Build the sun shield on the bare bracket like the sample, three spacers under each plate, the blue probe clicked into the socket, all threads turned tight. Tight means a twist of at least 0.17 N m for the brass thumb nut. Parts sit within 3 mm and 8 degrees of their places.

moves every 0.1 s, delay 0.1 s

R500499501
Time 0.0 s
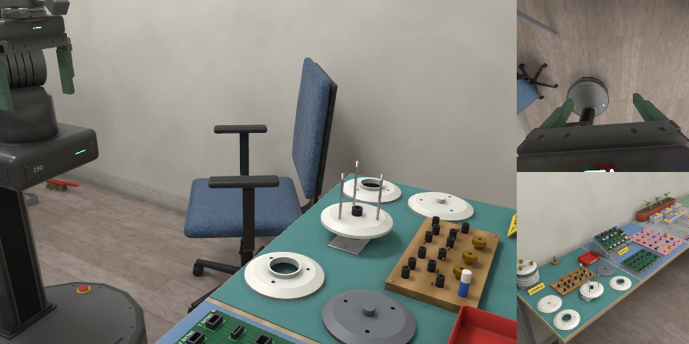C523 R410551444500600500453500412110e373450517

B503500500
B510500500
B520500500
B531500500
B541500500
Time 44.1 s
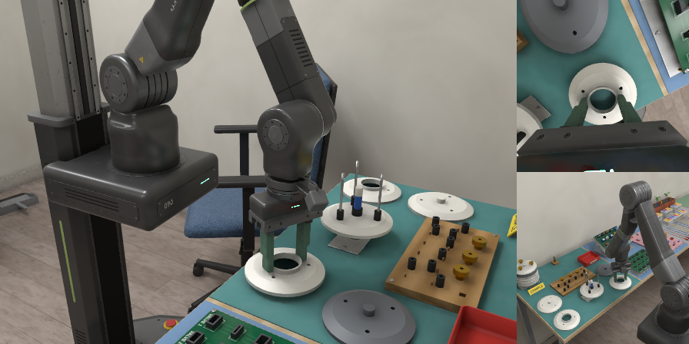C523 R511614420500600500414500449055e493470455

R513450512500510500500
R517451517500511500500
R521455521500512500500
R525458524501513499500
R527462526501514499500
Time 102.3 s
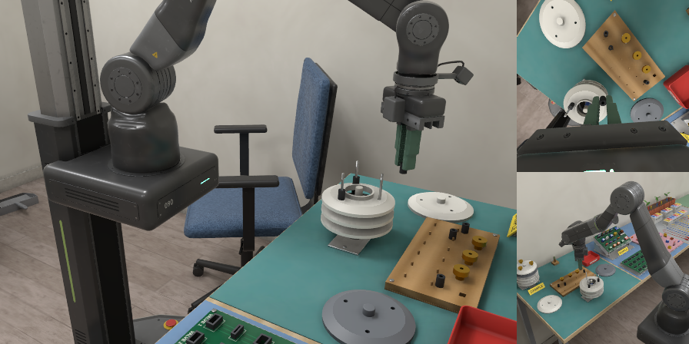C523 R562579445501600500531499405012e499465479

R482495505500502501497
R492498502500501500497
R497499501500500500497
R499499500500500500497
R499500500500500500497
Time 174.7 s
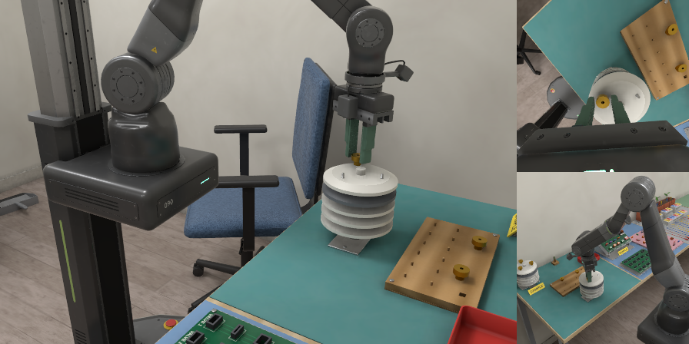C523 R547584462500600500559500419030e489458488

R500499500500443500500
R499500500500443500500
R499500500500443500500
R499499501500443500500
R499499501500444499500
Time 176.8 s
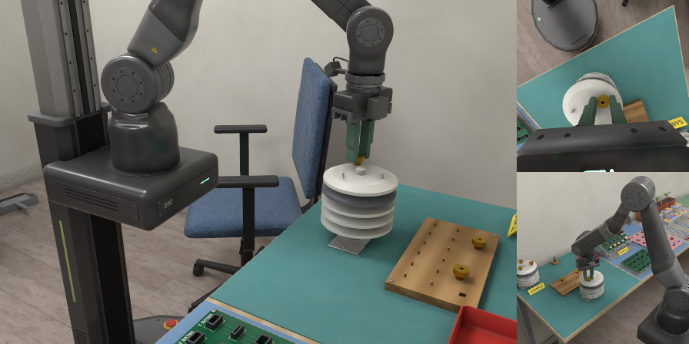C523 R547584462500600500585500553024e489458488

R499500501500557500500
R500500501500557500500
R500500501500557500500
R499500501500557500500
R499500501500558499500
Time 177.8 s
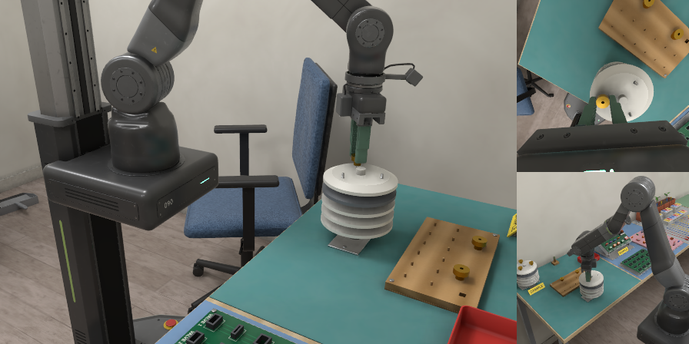C523 R547584462500600500501500400024e489458488

R499500500500556500500
R499500500500556500500
R498500501500557500500
R498500501500557500500
R498500501500557500500
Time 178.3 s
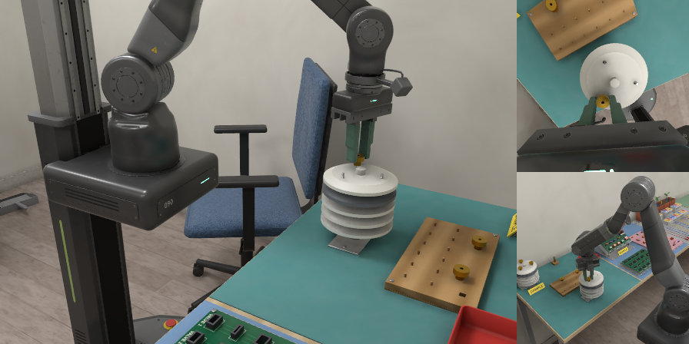C523 R547584462500600500414500450024e489458488

R498500501500557500500
R498500501500557500500
R498500501500557500500
R498500501500556500500
R498500501500556500500
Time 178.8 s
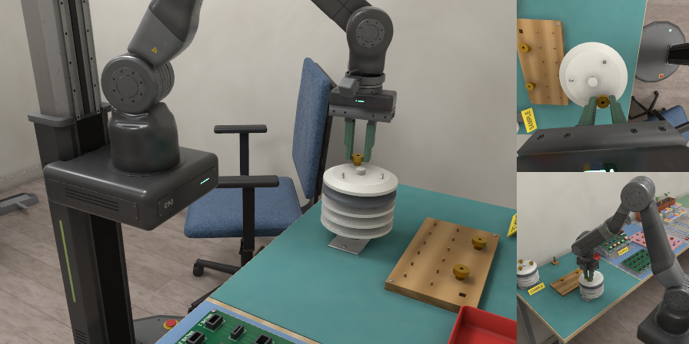C523 R547584462500600500414500550024e489458488

R498500501500557500500
R499500501500557500500
R499500501500553500500
R499500502500533500500
R499500502500512500500
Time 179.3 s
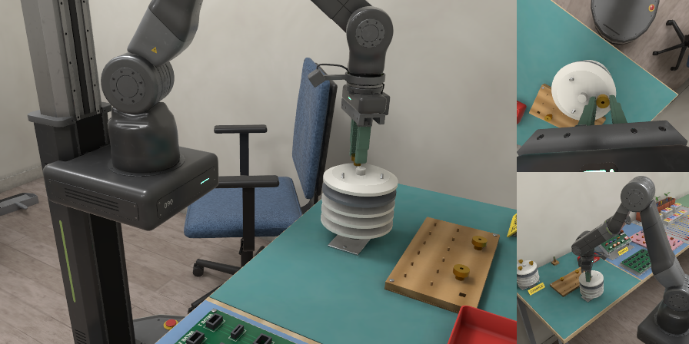C523 R547584462500600500495500600024e489458488

hold
R499500501500500500500
R499500501500500500510
R499500501500499500506
hold
R499500502500497500500
R499500502500492500500
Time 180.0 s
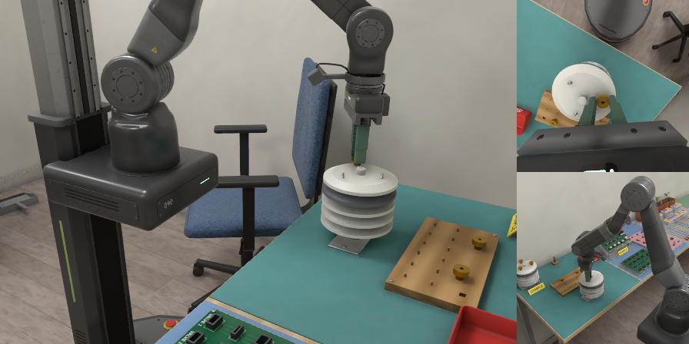C523 R547584462500600500499500600025e489458488

R498499500500473500500
R498499499500454500500
R499499500500445500500
R499499500500443500500
R499499500500443500500
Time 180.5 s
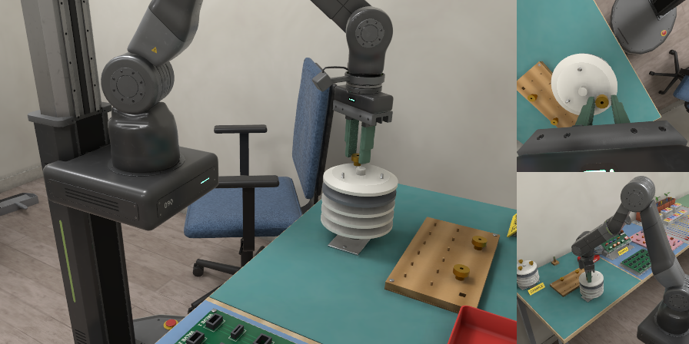C523 R547584462500600500444500583030e489458488

R499500500500444500500
R499500500500444500500
R499499499500443500500
R499499499500443500500
R499499500500443500500
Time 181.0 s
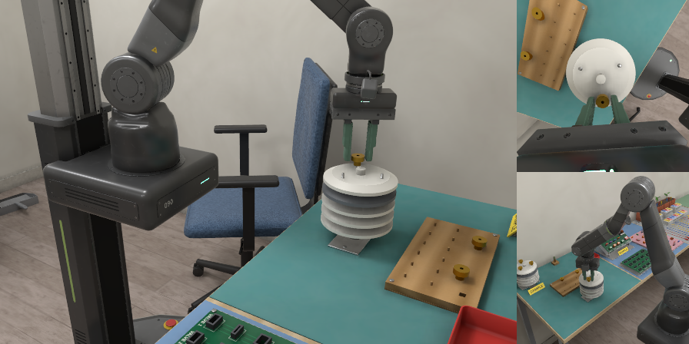C523 R547584462500600500400500502030e489458488

R499500500500443500500
R499499500500443500500
R499499500500444500500
R499499500500444500500
R499500500500443500500
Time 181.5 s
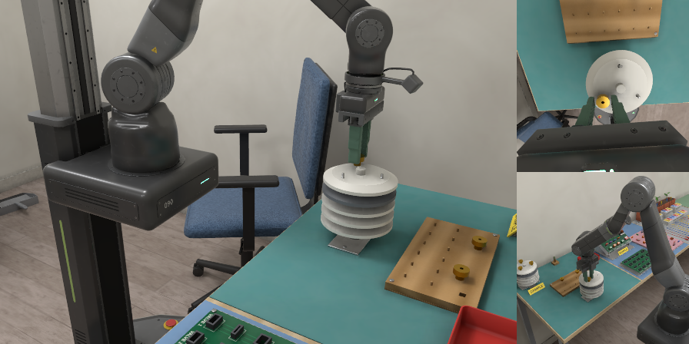C523 R547584462500600500458500409030e489458488

R499500500500443500500
R499499500500443500500
R499499500500443500500
R500499500500444500500
R500500500500444500500
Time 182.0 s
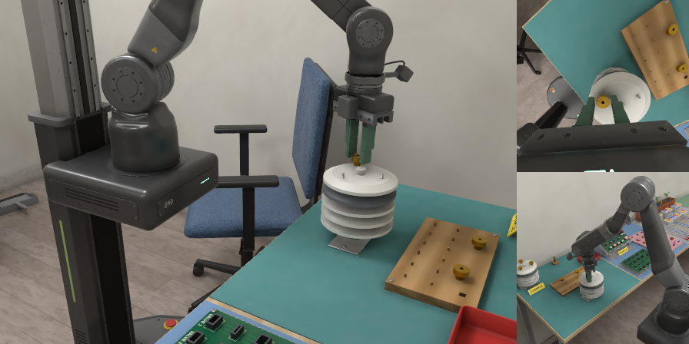C523 R547584462500600500559500419030e489458488

R499500501500443500500
R499499501500443499500
R499499501500443499500
R499499500500443500500
R499499500499443500500
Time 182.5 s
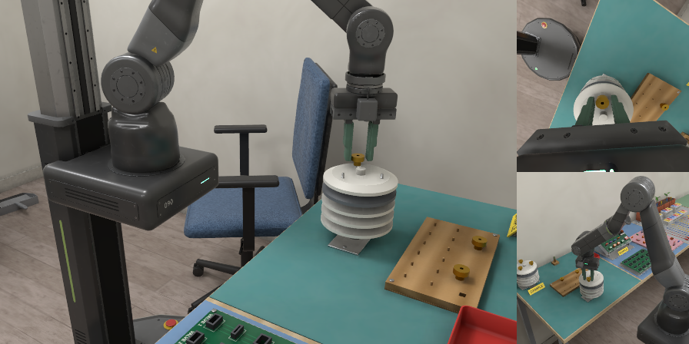C523 R547584462500600500599500511030e489458488

R499499500500444500500
R498499501500444500500
R498500500500447500500
R499500500500466499500
hold
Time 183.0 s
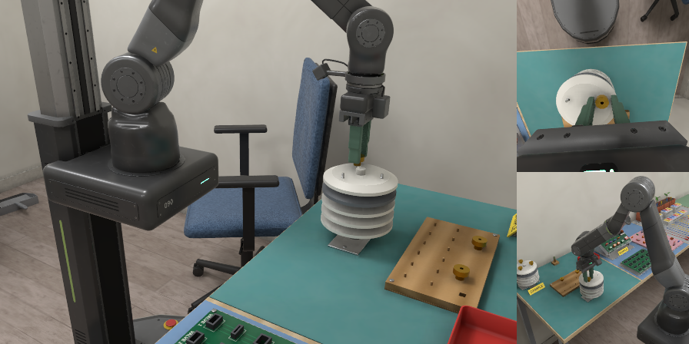C523 R547584462500600500542500591030e489458488

hold
R498499500500500500500
hold
R499499500500500500485
hold
R499499500500501500500
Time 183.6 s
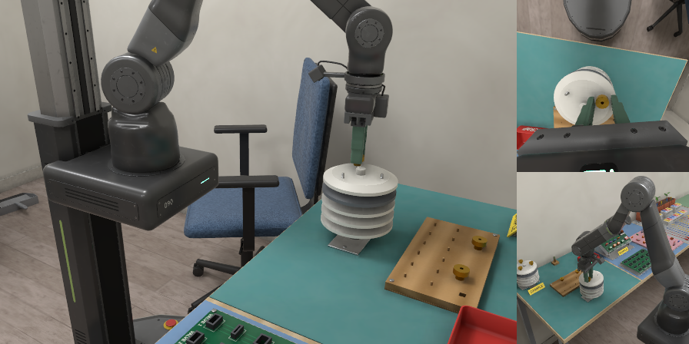C523 R547584462500600500531500595028e489458488

R499499502500503500500
R499499501500508500500
R499499501500527500500
R499499501500546500500
R499499501500555500500
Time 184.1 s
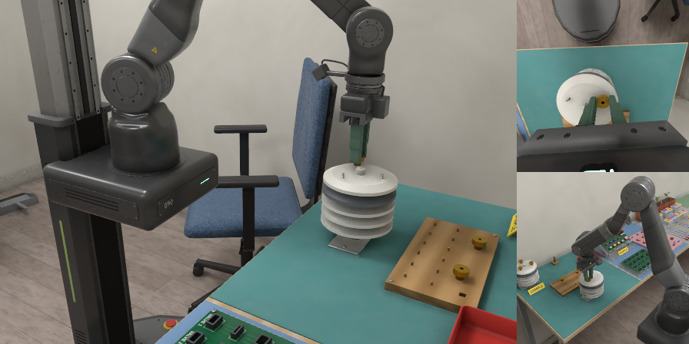C523 R547584462500600500556500583023e489458488

R500499501500557500490
R500499501500557500500
R500499501500557500500
R500499501500558499500
R500499501500558499500
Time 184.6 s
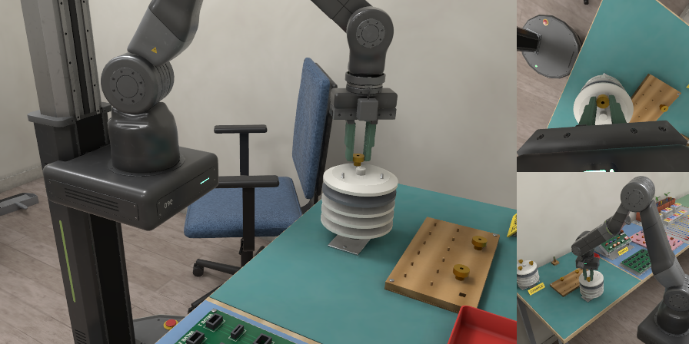C523 R547584462500600500600500493022e489458488

R499499500500557500500
R499499500500557500500
R499499500500557500500
R499499500500557499500
R499499500500557499500
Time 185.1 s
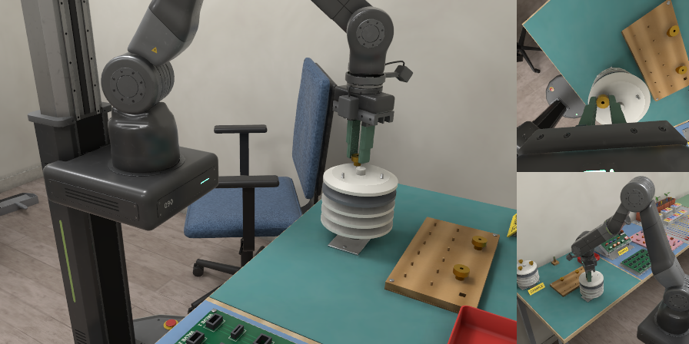C523 R547584462500600500542500409022e489458488

R499499500500557500500
R499499500500557500500
R499499500500557500500
R498499500500556500500
R498499501500556500500
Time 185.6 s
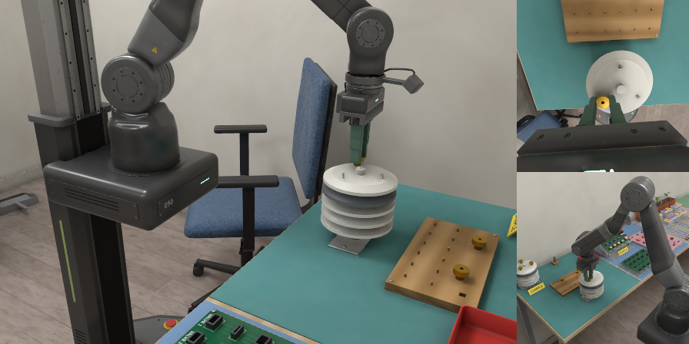C523 R547584462500600500442500419022e489458488

R498499501500557500500
R498499501500557500500
R498499501500557500500
R498499501500557500500
R498500501500557500500
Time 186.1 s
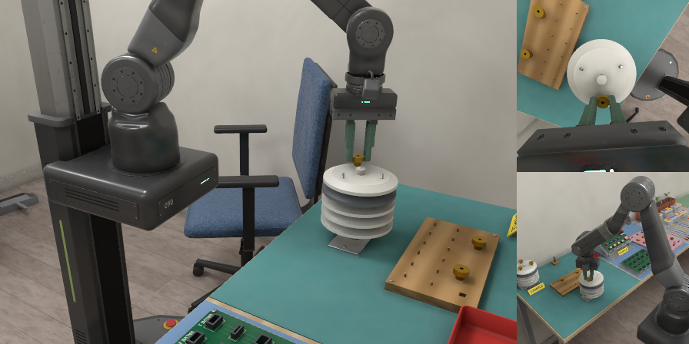C523 R547584462500600500401500510022e489458488

R498500501500557500500
R498500501500557500500
R499500501500556500500
R499500502500556500500
R499500502500553500500
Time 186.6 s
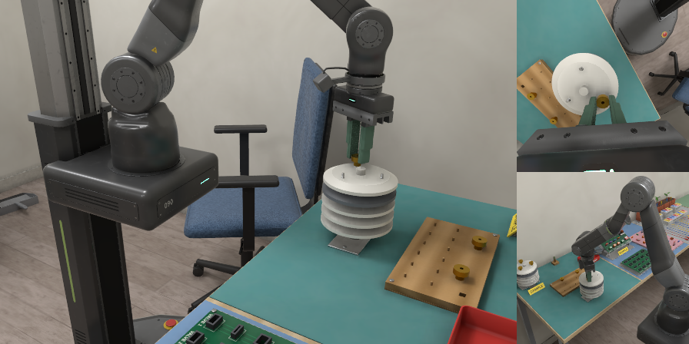C523 R547584462500600500460500591022e489458488

R499500502500534500500
hold
R499500501500502500500
hold
R499500501500499500510
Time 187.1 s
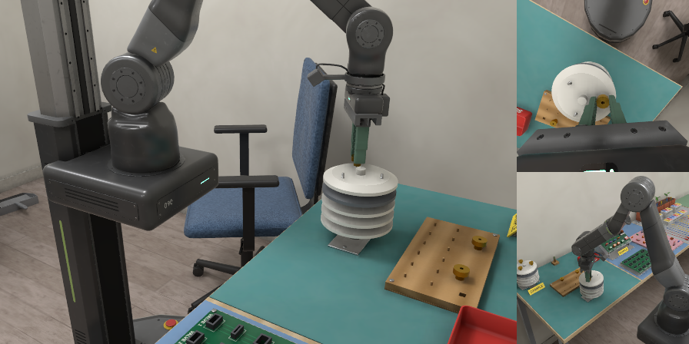C523 R547584462500600500500500600022e489458488

R499499502500499500508
R499499502500499500500
R499499502500497500500
R499499500500492500500
R498500500500473500500
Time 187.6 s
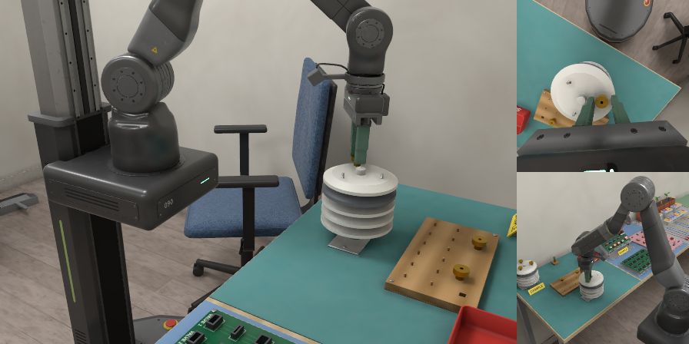C523 R547584463500600500496500600030e489458488

R498500500500454500500
R499499500500445500500
R499499500500444500500
R499499499500443500500
R499499499500443500500
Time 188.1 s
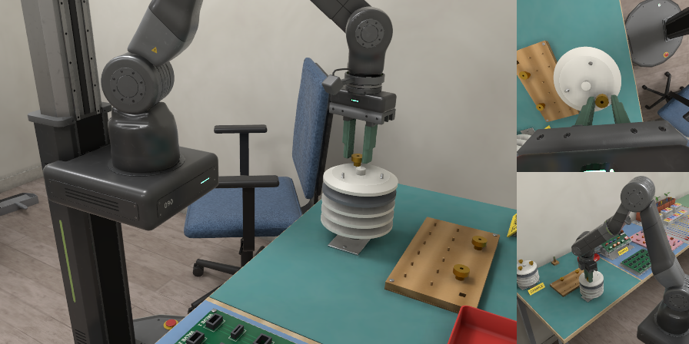C523 R547584462500600500421500561030e489458488

R499499500500443500500
R499500500500443500500
R499500500500444500500
R499500500500444500500
R499499500500443500500
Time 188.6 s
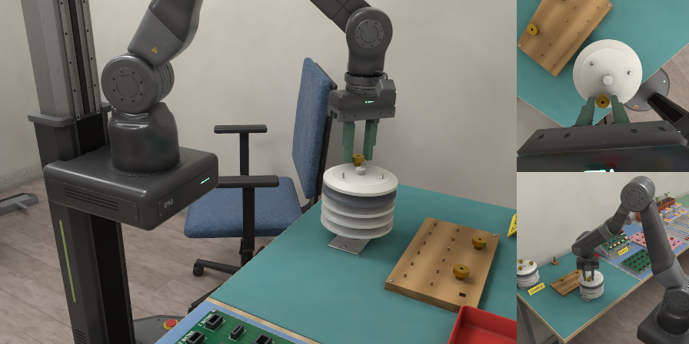C523 R547584462500600500408500461030e489458488

R499499500500443500500
R499499499500443500500
R499499500500443500500
R499499500500444500500
R499500500500444500500
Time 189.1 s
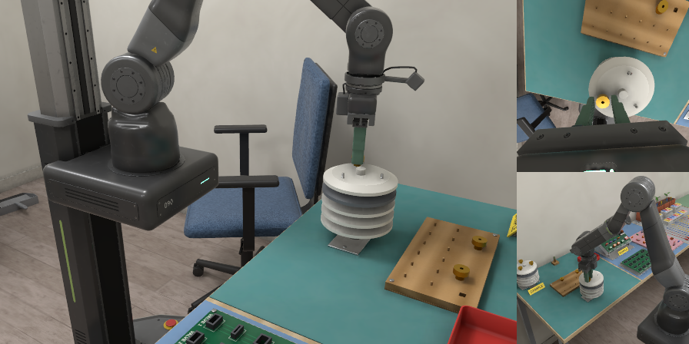C523 R547584462500600500489500401030e489458488

R499500500500443500500
R500499500500443500500
R500499500500443500500
R499499501500443500500
R499499501500444500500
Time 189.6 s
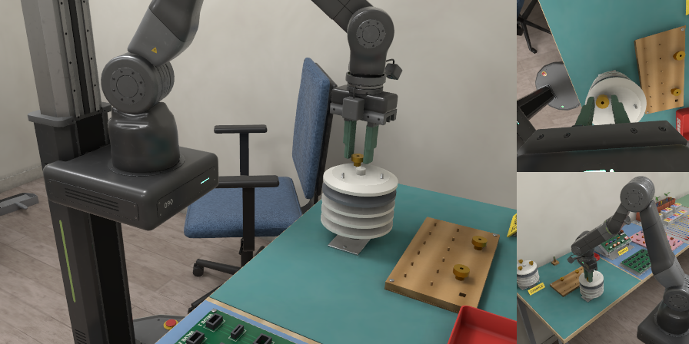C523 R547584462500600500581501441030e489458488

R499499500500444499500
R499500500500443499500
R499500500500443500500
R499499501500443500500
R499499501500443500500
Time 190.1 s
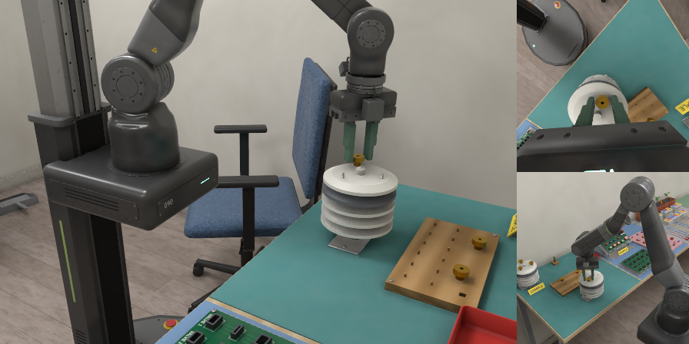C523 R547584462500600500591500541030e489458488

R498499500500443500500
R498500500500447500500
R499500500500467499500
hold
R499499500500498500500
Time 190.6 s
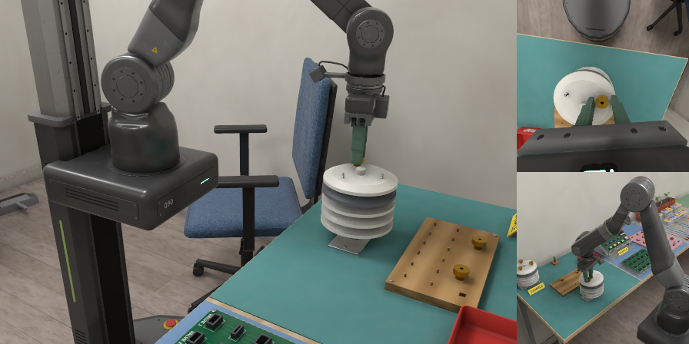C523 R547584462500600500532500595030e489458488

hold
hold
R498499500500501500485
hold
R499499500500503500500
R499499500500508500500
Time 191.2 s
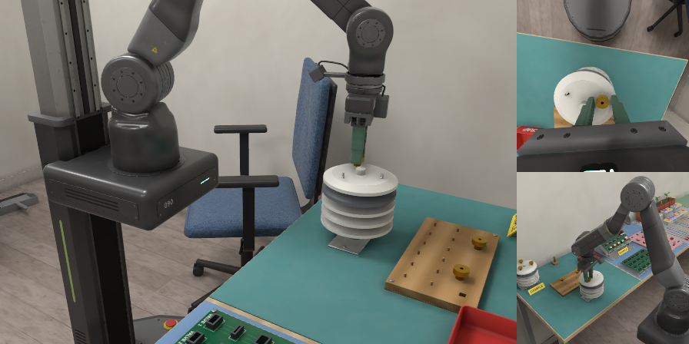C523 R547584462500600500532500595030e489458488

R499499500500527500500
R500499501500546499500
R500499501500555499500
R500499501500556500500
R500500501500557500500
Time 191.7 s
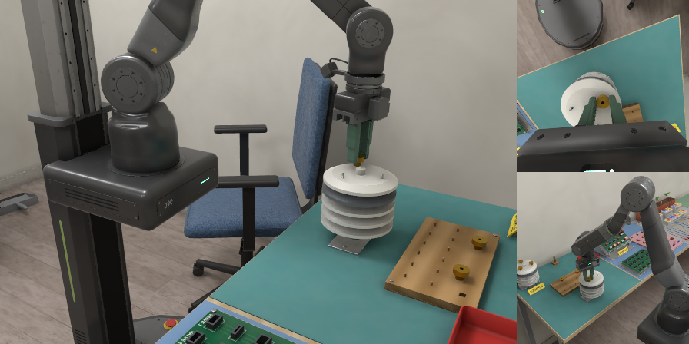C523 R547584462500600500579500561024e489458488

R500500500500557500500
R500500500500557500500
R499500500500557500500
R499500500500556500500
R499500500500556500500
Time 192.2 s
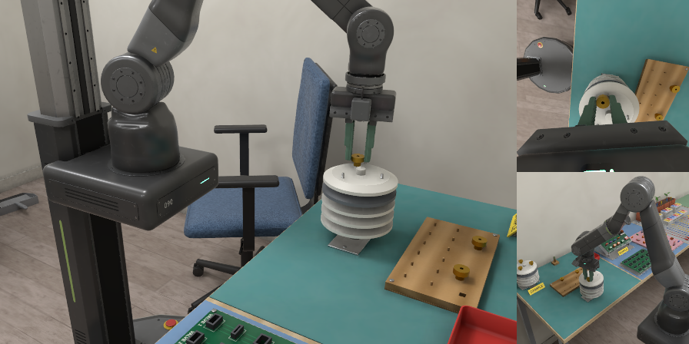C523 R547584462500600500592500461024e489458488

R499500500500557500500
R499500500500557500500
R498500500500557500500
R498500500500557500500
R498500500500557500500
